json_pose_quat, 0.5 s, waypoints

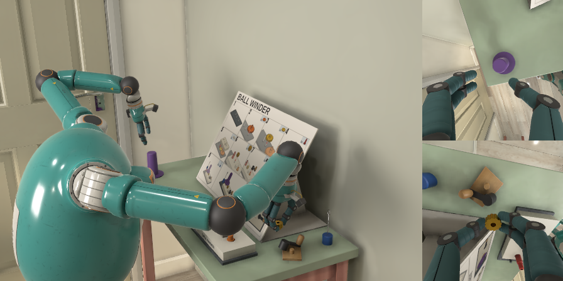R 522 -219 990, -6 16 -99, -94 -34 0, 19, tips 0 -19 145, 12 17 146, -12 17 146. L 253 489 1071, 22 22 -95, -23 -94 -27, 55, tips 0 37 145, 12 -35 147, -12 -36 147. Base. Camera -35 -1433 1722, 27 90 -33, 96 -29 -3
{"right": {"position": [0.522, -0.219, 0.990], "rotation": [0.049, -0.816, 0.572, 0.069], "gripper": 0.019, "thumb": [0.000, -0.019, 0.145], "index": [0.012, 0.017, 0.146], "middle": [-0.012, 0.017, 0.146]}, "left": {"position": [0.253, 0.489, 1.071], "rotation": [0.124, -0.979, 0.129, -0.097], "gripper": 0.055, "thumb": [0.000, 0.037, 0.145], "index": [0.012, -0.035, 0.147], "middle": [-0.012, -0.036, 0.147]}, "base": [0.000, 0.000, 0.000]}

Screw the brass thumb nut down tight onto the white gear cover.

{"right": {"position": [0.453, -0.175, 1.000], "rotation": [0.025, -0.906, 0.414, 0.080], "gripper": 0.004, "thumb": [0.000, -0.009, 0.142], "index": [0.012, 0.009, 0.144], "middle": [-0.012, 0.008, 0.144]}, "left": {"thumb": [0.000, 0.037, 0.146], "middle": [-0.012, -0.035, 0.147]}}
